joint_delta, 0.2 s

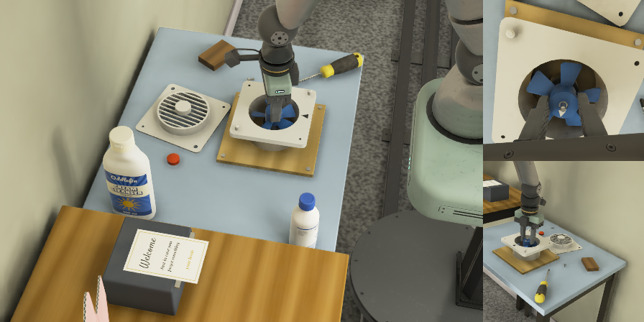R joints 3 24 11 128 -9 29 -3, 429 43 815, 0 0 -100, 32 -95 0, 33. Torso joints 450. Camera 278 1111 1932, 13 -63 -77, -98 -20 0

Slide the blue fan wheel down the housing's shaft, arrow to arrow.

R500499500501500500500512
